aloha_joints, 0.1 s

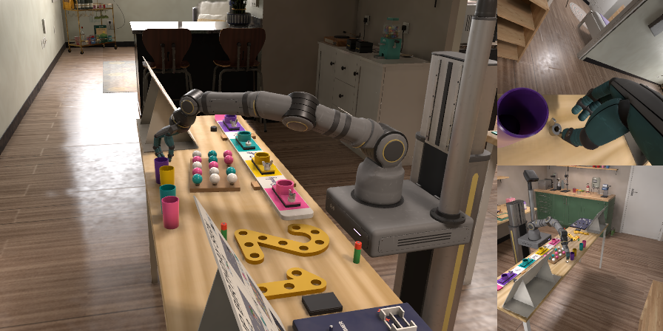R joints 1 63 -57 51 41 47 13, 631 -295 55, 1 -1 -100, 63 -78 2, 23, tips 13 22 105, 17 57 106, 3 57 106. Torso joints 429. Base. Camera 785 1143 589, -26 -89 -36, -96 27 2
[0.013, 1.108, -0.986, 0.890, 0.708, 0.815, 0.233, 0.28, 0.013, 0.022, 0.105, 0.017, 0.057, 0.106, 0.003, 0.057, 0.106, 0.429, 0.000, 0.000, 0.000]

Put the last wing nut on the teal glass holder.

[0.010, 1.116, -0.981, 0.902, 0.711, 0.798, 0.232, 0.28, 0.013, 0.022, 0.105, 0.017, 0.057, 0.106, 0.003, 0.057, 0.105, 0.429, 0.000, 0.000, 0.000]
